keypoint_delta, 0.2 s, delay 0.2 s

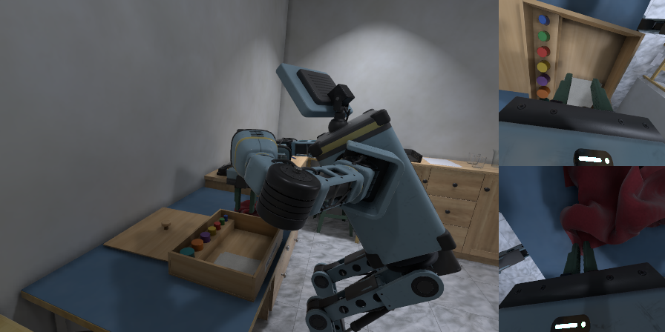R 132 449 1014, 0 100 0, -94 0 34, 8. L 3 318 716, 0 100 1, 94 0 -34, 36. Base. Camera 462, 1 25 97, 100 -5 0

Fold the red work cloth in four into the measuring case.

R501496503495500502504500499 L500500500 B500500500
